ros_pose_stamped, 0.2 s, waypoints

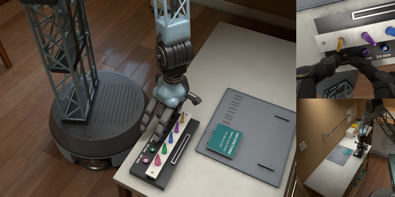R 416 -476 66, 1 1 -100, -61 -79 -1, 12, tips 0 -19 175, 30 107 170, 0 16 178, -30 105 171. Base. Camera 406 -1126 881, -7 66 -75, 100 10 0
pose: {position: {x: 0.4156, y: -0.4758, z: 0.0659}, orientation: {x: -0.947, y: 0.320, z: -0.006, w: 0.006}}
gripper: {position: 0.0122}
thumb: {thumb_x: 0.0000, thumb_y: -0.0194, thumb_z: 0.1753}
index: {index_x: 0.0303, index_y: 0.1072, index_z: 0.1700}
middle: {middle_x: 0.0000, middle_y: 0.0161, middle_z: 0.1779}
ring: {ring_x: -0.0303, ring_y: 0.1050, ring_z: 0.1711}
base: {forward: 0.0000, left: 0.0000, turn_left: 0.000}

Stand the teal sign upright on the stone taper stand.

pose: {position: {x: 0.4167, y: -0.4768, z: 0.0947}, orientation: {x: -0.947, y: 0.320, z: -0.005, w: 0.006}}
gripper: {position: 0.0320}
thumb: {thumb_x: 0.0000, thumb_y: -0.0304, thumb_z: 0.1753}
index: {index_x: 0.0303, index_y: 0.1192, index_z: 0.1610}
middle: {middle_x: 0.0000, middle_y: 0.0281, middle_z: 0.1779}
ring: {ring_x: -0.0303, ring_y: 0.1190, ring_z: 0.1621}
base: {forward: 0.0002, left: 0.0000, turn_left: 0.000}
